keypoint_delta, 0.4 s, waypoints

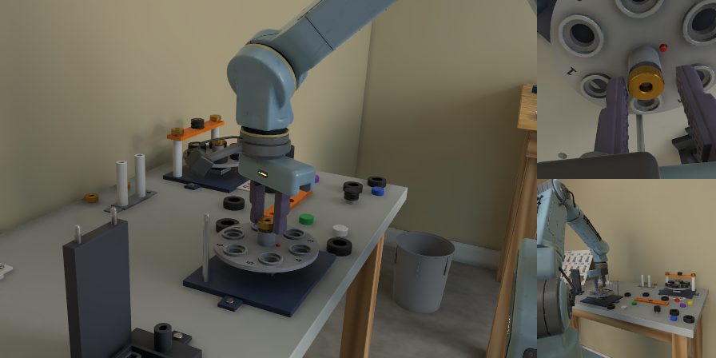R 3 286 690, 0 100 1, 68 1 -74, 34. Base. Camera 367, 2 32 95, 100 -5 0

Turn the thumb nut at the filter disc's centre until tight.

R495500489482501453516500545 B500500500
